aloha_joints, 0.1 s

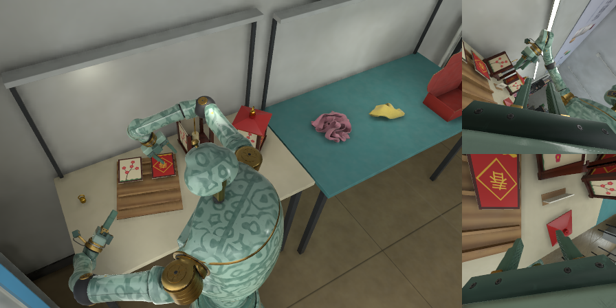R joints 103 39 -110 86 154 -134 -49, 439 -293 202, -43 -26 -86, -48 -74 46, 64. L joints 78 25 -126 62 -103 -102 -58, 484 51 193, -8 -92 38, -54 37 76, 30. Torso joints 388. Base. Camera -204 544 1445, 24 -60 -77, -91 -41 3
[1.353, 0.437, -2.191, 1.086, -1.790, -1.772, -1.010, 0.27, 1.802, 0.681, -1.913, 1.501, 2.695, -2.338, -0.859, 0.58, 0.388, 0.000, 0.000, 0.000]

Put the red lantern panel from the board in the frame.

[1.353, 0.438, -2.191, 1.086, -1.790, -1.772, -1.011, 0.27, 1.715, 0.605, -1.891, 1.509, 2.473, -2.367, -0.971, 0.58, 0.388, 0.000, 0.000, 0.000]
